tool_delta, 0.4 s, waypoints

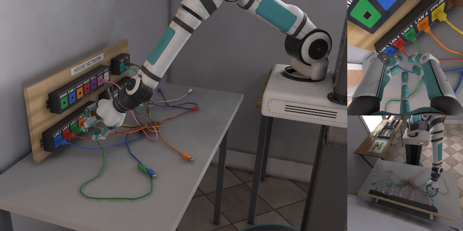R -263 599 1195, -69 68 26, 64 73 -24, 34, tips 0 -23 147, 23 -7 147, 16 20 147, -15 20 147, -22 -7 146. Base. Camera 707, 1 41 91, 100 -3 0

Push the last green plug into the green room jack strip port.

R484555455479521522497t500500500i500499501m498499500r501498500l500500500 B500500500
